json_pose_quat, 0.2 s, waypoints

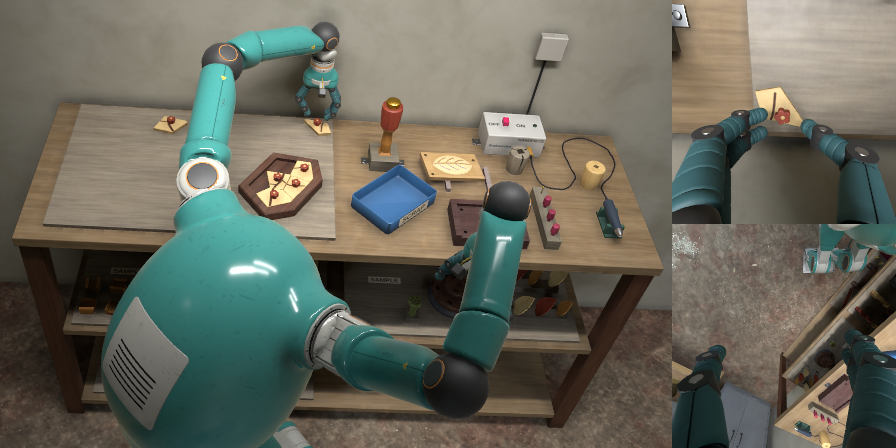R 290 -331 1113, 0 0 -100, 0 100 0, 126, tips 0 -75 146, 12 74 147, -12 74 147. L 602 454 867, 0 0 -100, -76 65 0, 36, tips 0 27 145, 12 -26 147, -12 -26 147. Base. Camera -542 -767 2190, 50 48 -72, 76 -65 9
{"right": {"position": [0.290, -0.331, 1.113], "rotation": [0.001, 0.001, 1.000, 0.000], "gripper": 0.126, "thumb": [0.000, -0.075, 0.146], "index": [0.012, 0.074, 0.147], "middle": [-0.012, 0.074, 0.147]}, "left": {"position": [0.602, 0.454, 0.867], "rotation": [0.001, 0.420, -0.907, 0.001], "gripper": 0.036, "thumb": [0.000, 0.027, 0.145], "index": [0.012, -0.026, 0.147], "middle": [-0.012, -0.026, 0.147]}, "base": [0.000, 0.000, 0.000]}

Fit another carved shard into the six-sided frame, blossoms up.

{"left": {"position": [0.602, 0.456, 0.861], "rotation": [0.000, 0.419, -0.908, 0.001]}}
